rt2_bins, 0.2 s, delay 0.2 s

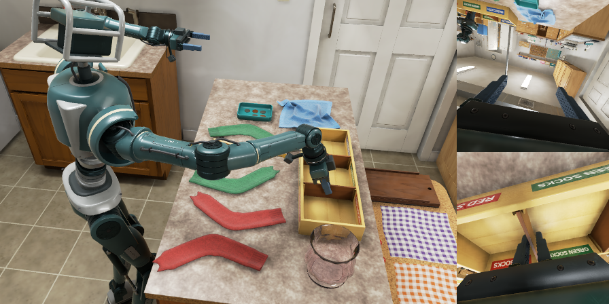R 567 -564 45, 32 -26 -91, 63 78 0, 15. L 536 188 249, 69 -73 -1, 73 69 1, 100. Base. Camera -170 -1175 900, 41 67 -62, 86 -51 1

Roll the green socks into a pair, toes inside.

0 129 135 153 132 128 117 182 128 128 128 128 128 128 58 128 128 128
